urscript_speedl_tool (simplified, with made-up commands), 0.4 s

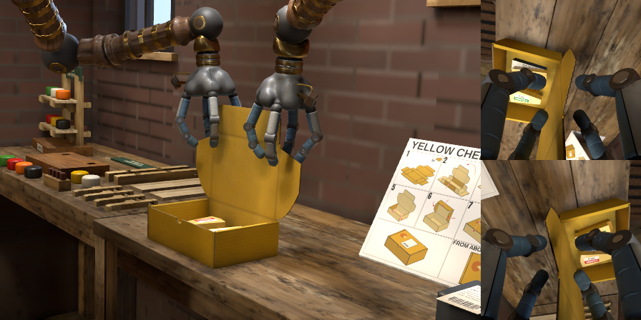R 96 222 1465, -4 99 10, -93 -8 36, 65, tips 0 -42 178, 42 0 178, 0 43 178, -42 0 178. L -63 221 1663, 8 100 -6, -16 7 99, 65, tips 0 42 179, 43 0 178, 0 -43 178, -43 0 179. Base. Camera 452, 1 16 99, 100 -4 0

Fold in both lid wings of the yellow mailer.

right: speedl(in_tool([0.004, 0.014, 0.000, 0.04, -0.07, 0.71]), a=5)
right: rq_move(169)
right: set_thumb([0.000, 0.000, 0.000])
right: set_index([0.000, 0.000, 0.000])
right: set_middle([0.000, 0.000, 0.000])
right: set_ring([0.000, 0.000, 0.000])
left: speedl(in_tool([0.002, -0.015, 0.001, -0.02, -0.08, -0.71]), a=5)
left: rq_move(169)
left: set_thumb([0.000, 0.000, 0.000])
left: set_index([0.000, 0.000, 0.000])
left: set_middle([0.000, 0.000, 0.000])
left: set_ring([0.000, 0.000, 0.000])
set_base([0.000, 0.000, 0.000])
